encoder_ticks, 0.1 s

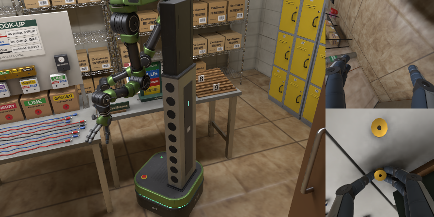R joints -37 22 47 -23 -33 -145, 535 93 756, 0 0 -100, -95 -30 0, 17, tips 0 -18 144, 12 18 146, -12 15 146. L joints 89 -17 121 0 -107 -1, 86 563 919, 1 59 -81, -2 -81 -59, 126, tips 0 75 145, 12 -74 147, -12 -74 147. Torso joints 727. Base. Camera -850 1361 1760, 47 -73 -49, -86 -51 -6
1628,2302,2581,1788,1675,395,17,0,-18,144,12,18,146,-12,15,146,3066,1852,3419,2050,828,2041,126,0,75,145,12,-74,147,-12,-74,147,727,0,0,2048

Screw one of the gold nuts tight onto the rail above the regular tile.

1629,2291,2615,1801,1656,378,3,0,-11,142,12,11,144,-12,11,145,3066,1852,3420,2050,828,2041,126,0,75,145,12,-74,147,-12,-74,147,727,0,0,2048
